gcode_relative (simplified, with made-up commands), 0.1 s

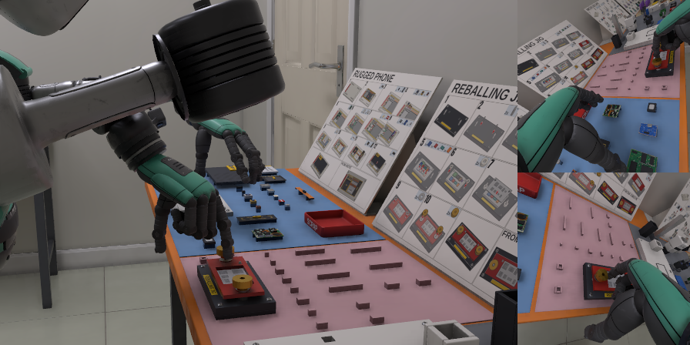R 390 89 48, 0 1 -100, 87 -49 0, 57, tips 15 -1 124, 13 101 124, 7 43 74, -10 40 66, -21 39 59. L 478 320 89, 0 -30 -96, -63 75 -23, 96, tips 15 12 123, 21 -106 124, 4 -106 125, -13 -107 122, -28 -104 102. Base. Camera 276 -734 335, 24 95 -21, 97 -25 0

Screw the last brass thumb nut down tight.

T1 G91 G1 X-1.5 Y4.6 Z0.2 A0.0 B0.0 C0.0 S53.5
T1 M100 (index) 0.2 -1.2 -0.3
